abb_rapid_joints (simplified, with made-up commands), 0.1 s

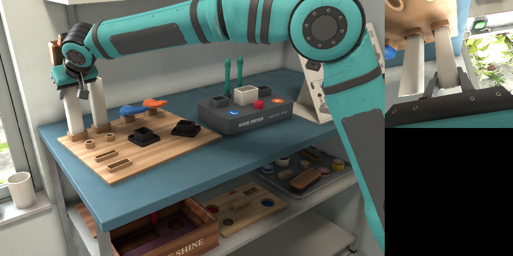R joints -27 20 81 -29 40 42, 929 366 154, 71 1 -71, -1 100 0, 40. Camera -53 698 471, 71 -57 -41, -64 -77 -3
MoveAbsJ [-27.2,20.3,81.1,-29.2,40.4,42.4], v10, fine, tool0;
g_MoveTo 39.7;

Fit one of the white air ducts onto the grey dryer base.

MoveAbsJ [-27.4,19.5,80.2,-29.1,41.4,41.9], v50, fine, tool0;
g_MoveTo 29.7;
